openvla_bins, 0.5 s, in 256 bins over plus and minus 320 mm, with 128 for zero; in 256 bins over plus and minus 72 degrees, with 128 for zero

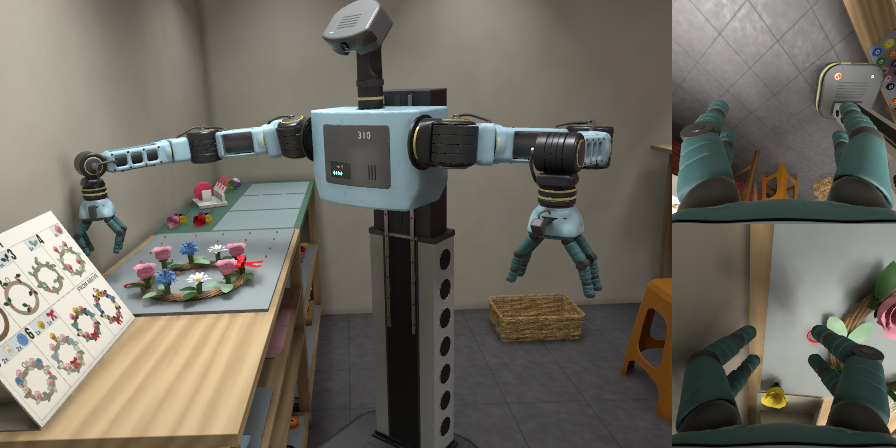R -614 63 1485, 5 97 25, 99 -8 13, 56, tips 19 -36 131, 19 36 131, -19 36 131, -19 -36 131. L 377 96 977, 5 97 25, -76 -13 64, 112, tips 19 66 131, 19 -66 131, -19 -66 131, -19 66 131. Base. Camera 513, -5 -97 -25

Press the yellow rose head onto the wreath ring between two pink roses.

128 128 128 128 128 128 129 128 128 128 128 128 128 128 128 128 128 128 128 128 128 128 128 128 128 255 128 128 128 128 128 128 128 128 128 128 128 128 160 156 132
